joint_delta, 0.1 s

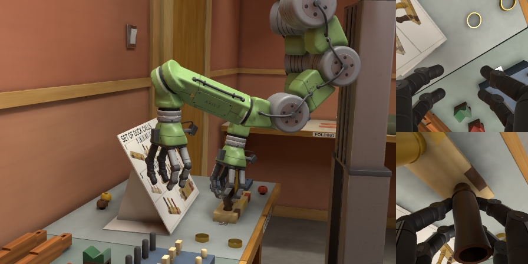R joints -55 -33 38 94 144 104 72, 275 57 891, 18 14 -97, -64 77 0, 22, tips 18 -16 145, 18 22 147, -18 5 141, -18 -5 141. L joints 15 -29 63 78 122 145 63, 409 286 989, 0 0 -100, -72 69 0, 48, tips 19 32 146, 18 -32 147, -18 -32 147, -18 31 147. Torso joints 842. Base. Camera 230 1471 1301, 9 -98 -15, -100 -9 3

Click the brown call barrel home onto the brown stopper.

R499500502500498504499485t500532482i500452468m500468477r500531477 L500500499501501499500499t500500500i500500500m500501500r500500500 B500500500
